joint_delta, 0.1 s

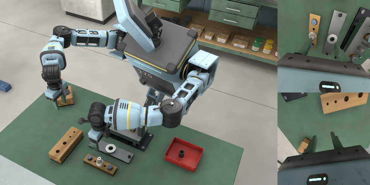R joints 136 43 -102 89 103 -91 -55, 556 -260 184, 0 0 -100, 99 17 0, 46. L joints 122 10 -92 69 -85 91 -22, 580 34 125, -1 0 -100, -99 -16 1, 74. Torso joints 394. Base. Camera 1128 655 1212, -58 -43 -69, -60 80 0

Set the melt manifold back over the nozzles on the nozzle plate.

L483480493406486488426500 B500500500
